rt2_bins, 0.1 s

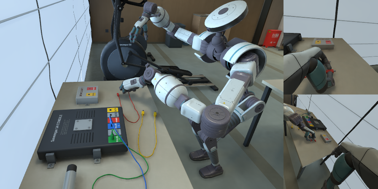R 603 -382 289, 0 0 -100, 87 50 0, 119, tips 21 -14 152, 30 130 154, 6 130 154. L 753 -33 25, 3 -57 -82, -100 -5 0, 0, tips 24 -42 133, 27 -70 135, 9 -54 84. Base. Camera 947 1106 635, -22 -85 -48, -97 22 5

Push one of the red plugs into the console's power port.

0 128 128 128 128 128 128 0 128 128 128 128 128 128 128 128 128 128 128 131 128 128 128 255 128 128 128 128 128 128 128 128 126 128 128 128
